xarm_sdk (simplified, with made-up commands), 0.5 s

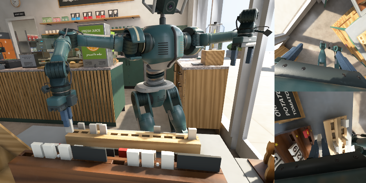R 249 -590 134, 0 0 -100, -83 56 0, 11. L 374 238 307, 0 0 -100, 0 -100 0, 110. Base. Camera 839 -545 414, -87 38 -30, 42 91 -5
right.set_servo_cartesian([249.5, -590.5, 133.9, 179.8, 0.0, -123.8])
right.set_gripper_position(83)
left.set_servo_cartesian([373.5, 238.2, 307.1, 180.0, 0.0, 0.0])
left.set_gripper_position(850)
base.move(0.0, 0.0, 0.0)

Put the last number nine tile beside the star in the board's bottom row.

right.set_servo_cartesian([310.1, -604.5, 128.2, 180.0, -0.1, -124.0])
right.set_gripper_position(0)
left.set_servo_cartesian([373.5, 238.3, 306.6, 180.0, 0.0, 0.0])
base.move(-0.2, 0.0, 0.0)
